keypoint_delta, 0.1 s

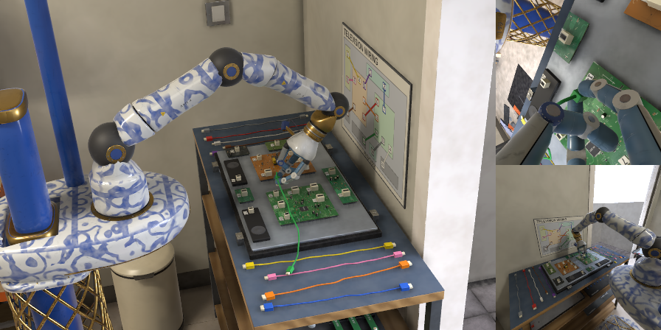R 22 961 1641, -64 76 -12, 75 65 11, 17, tips 0 28 101, 11 3 147, -11 2 148. Base. Camera 1053, -3 49 87, 100 6 0

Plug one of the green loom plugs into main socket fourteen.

R497508505510509503488490500t500500500i489498495m512499495 B500500500
